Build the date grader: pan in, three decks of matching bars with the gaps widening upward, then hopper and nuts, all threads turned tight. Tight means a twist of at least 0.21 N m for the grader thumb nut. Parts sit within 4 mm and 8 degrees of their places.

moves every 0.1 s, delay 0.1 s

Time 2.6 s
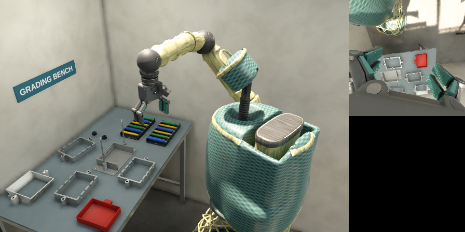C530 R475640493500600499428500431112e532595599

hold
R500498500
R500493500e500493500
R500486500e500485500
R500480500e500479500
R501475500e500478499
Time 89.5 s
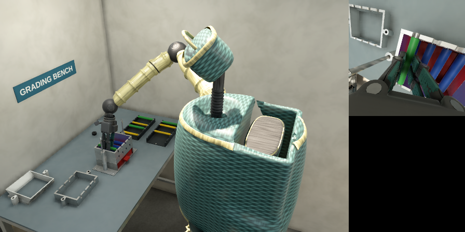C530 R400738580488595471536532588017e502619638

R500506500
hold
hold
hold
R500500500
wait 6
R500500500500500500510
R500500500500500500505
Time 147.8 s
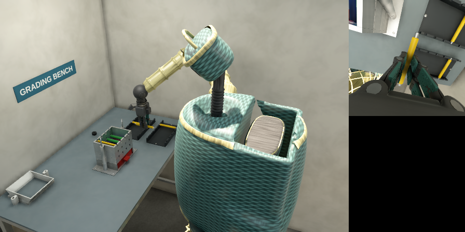C530 R447728623503600508538491592013e544605644

R468479463502500500500
R463481469502500500500
R457484480502500499500
R452487490502500499500
R453496500502500500500
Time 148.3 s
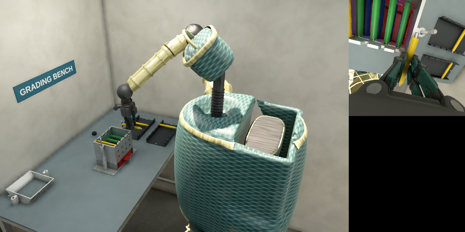C530 R429717605505599513537486592013e521594634

R459506505502500500500
R474514506
R488515504501500501500
R497510501
R500503500
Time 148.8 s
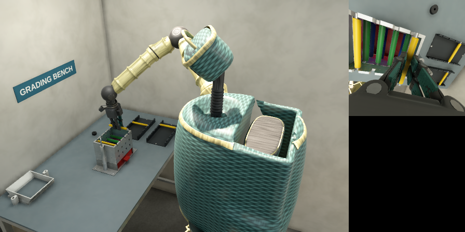C530 R411721606506599515538484591013e504597629

hold
hold
R500506499
R500512499501499500500
R500514499
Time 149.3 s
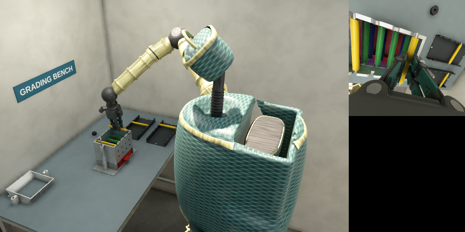C530 R411722606505599515538484591013e503597629

R500513499
R500512499
R500510500
R500506500
hold
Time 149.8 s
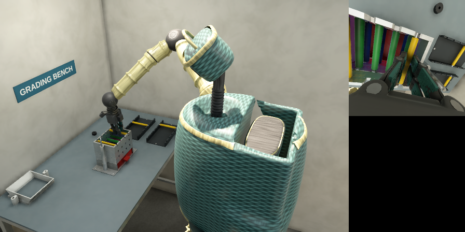C530 R411729606505599516537483591013e500600629

hold
R500500499500500500510
R500500499500500500504
hold
R500499500
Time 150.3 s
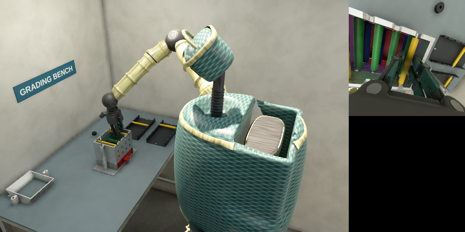C530 R411730606506599516537483591018e499600629

hold
hold
R499493498
R499481496
R494471499499500500500
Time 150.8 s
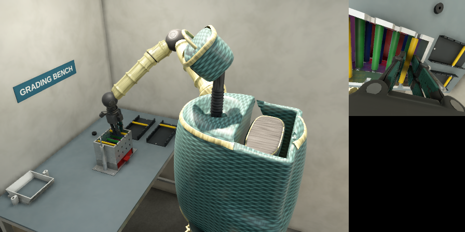C530 R411728606506599516537483591017e500600629

R486467506
R479475520498500501500
R479489536498500501500
R486504547497500501506
R498514550497500501500
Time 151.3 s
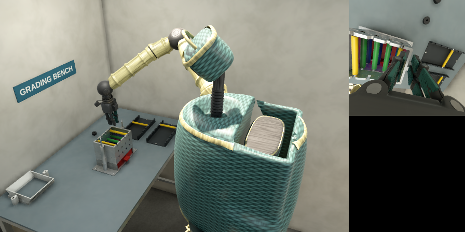C530 R403716616504599513537486592017e503599630

R508520548498500501500
R514523546498500501500
R517524545498500501500
R520525545498500501500
R521525544498500501500
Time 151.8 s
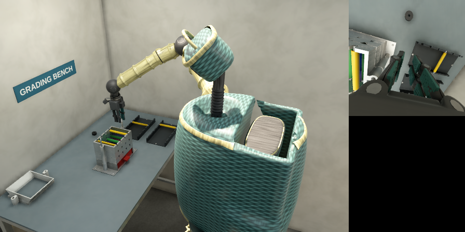C530 R407726639503600508537491592023e511610639

R522524543498500501500
R523523542499500501500
R523522543499501502500
R523522543498500501500
R524522543498500501500
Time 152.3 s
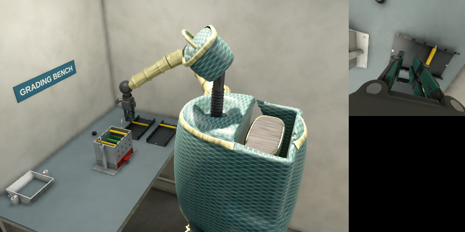C530 R421741665501600504538496592023e523622647

R522522541498500501500
R521523537498500501500
R516521528
R509519517500500501500
R503513507
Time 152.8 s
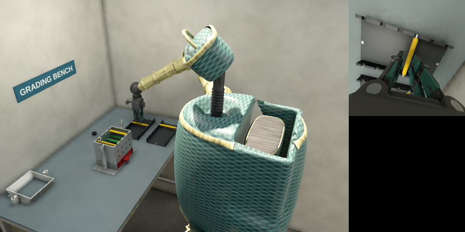C530 R432753685500600500537500593023e531633652

R501505501500500500500
hold
hold
hold
hold
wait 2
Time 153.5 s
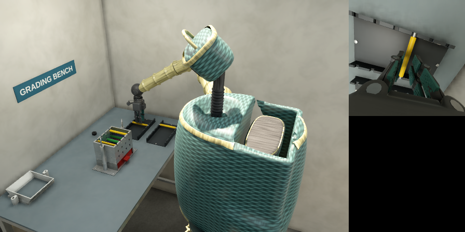C530 R432755686499600500537500593023e531636652

R499499498
hold
hold
hold
R500506500
R500513500
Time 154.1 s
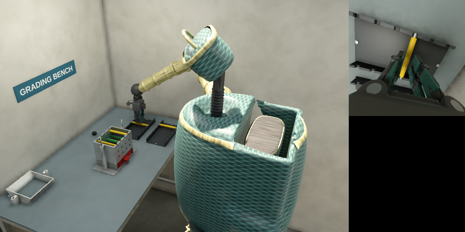C530 R432755685499600500537500593023e531636652

R500514499
R500511499
R500507499
R500503499500500500486
R500501500
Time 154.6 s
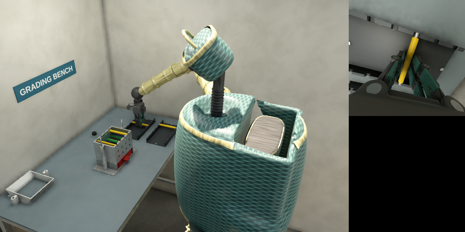C530 R432762685499600500537501593023e528638652

R500501500
hold
hold
R500500499500500500496
R500500499500500500504
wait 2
R500488500
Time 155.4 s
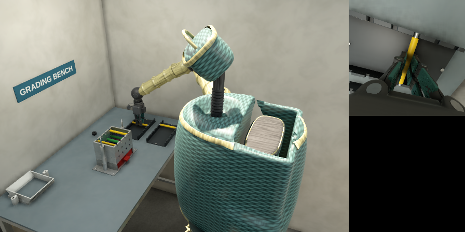C530 R432762685499600499537501593013e528639652

R499476498
R493469488
R486469476
R478469467
R473470462
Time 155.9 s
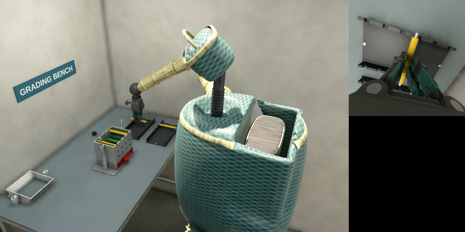C530 R429751681499600500537501593013e530633652

R472472459500500500500
R473473458
R472475458
R471475458
R470477458
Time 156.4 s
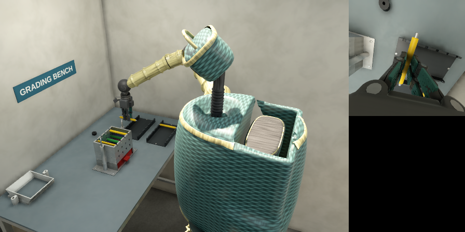C530 R414736660499600500537500593013e521623647

R470477457
R472478456
R474480455
R478482452
R484485449500500500500
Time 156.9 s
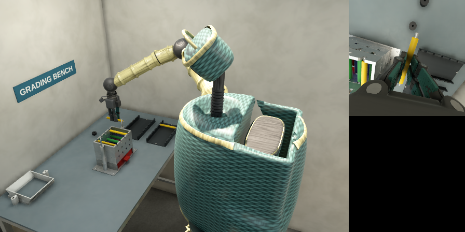C530 R399725637499600500538500593013e508614639

R493488447
R501490446
R509493446
R515495446
R518498450e497482489
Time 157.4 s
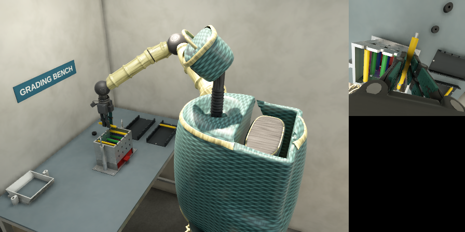C530 R396719609499600500537500593013e501606632

R518502455
R514506466
R509509479
R504506491
hold
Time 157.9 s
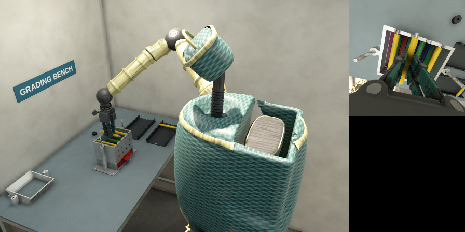C530 R403721588499600500537500593013e499599628

R501500500
hold
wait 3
R500500500
hold
hold
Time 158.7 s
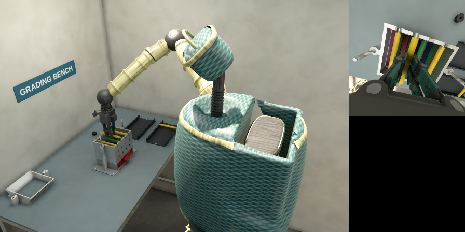C530 R404722588499600500537501593013e499599628

R500506501
R500512501
R500515500
R500514500
R500512500
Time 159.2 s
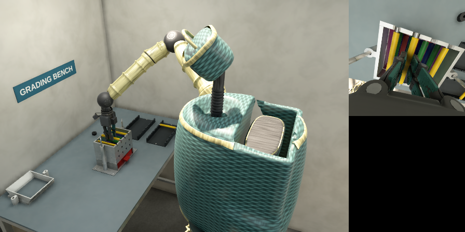C530 R404727588500600499537501593013e497601628

R500509500
R500505500
hold
hold
R500500500
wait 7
R500500500500500500510
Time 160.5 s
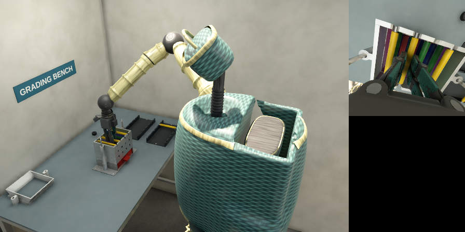C530 R404730588500600499538501593013e495603628

R500500500500500500504
hold
R500500499
hold
hold
R500497500
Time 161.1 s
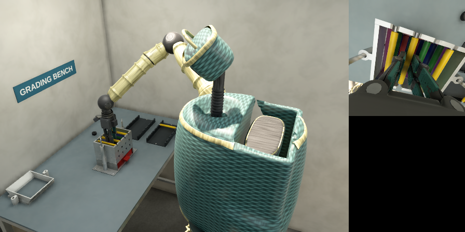C530 R404730588500600499538501593017e495603628

R500491500
R501484500
R502481501
R505482503
R512486510
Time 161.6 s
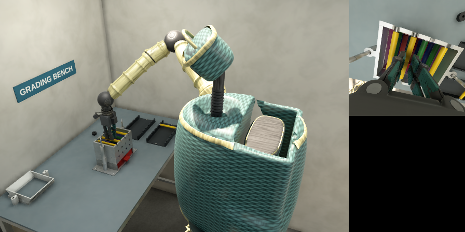C530 R404724588499600499538501593017e498601628

R521492517500500499506
R529496525
R533498530500500500500
R537502534
R539505537
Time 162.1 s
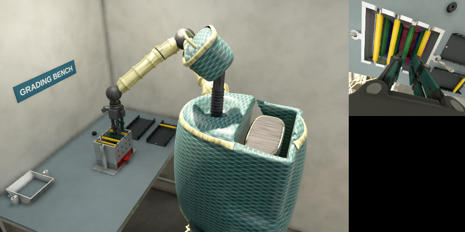C530 R416720599500600500538501593023e514600635

R539507538
R538510538
R536512539
R535514539
R534515540
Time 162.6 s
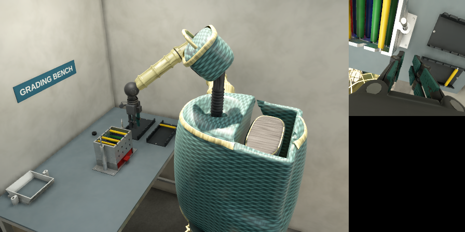C530 R435724617499600499538501593023e539606644

R533517540
R532518540
R531519541
R531519541
R531520541
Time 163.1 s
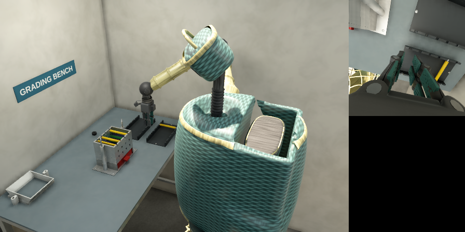C530 R455733641499600499538501593023e561618650

R531520541
R530520539
R528519537
R525518534
R522517530
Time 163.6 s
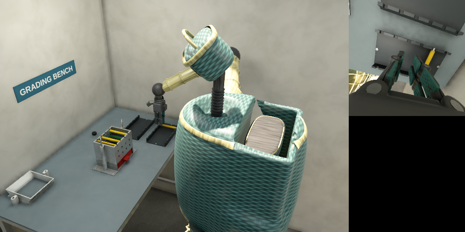C530 R472744663499600499538501593023e579632651

R519515526
R515514521
R512512516
R508511510
R505508505
